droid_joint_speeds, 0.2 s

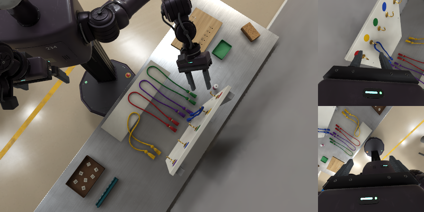R joints 154 4 -115 78 81 115 -38, 303 58 1439, 0 0 -100, 0 -100 0, 110. L joints 103 130 -64 129 -69 3 -118, 357 542 1279, 80 20 -57, -20 -79 -57, 50. Torso joints 811. Camera 520 354 2022, -16 3 -99, 17 98 0

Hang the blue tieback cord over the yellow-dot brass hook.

[0.00, 0.01, 0.01, -0.01, -0.04, 0.01, -0.03, 0.00, -0.18, 0.05, 0.26, 0.00, -0.02, 0.16, 0.08, 0.55, -0.006]
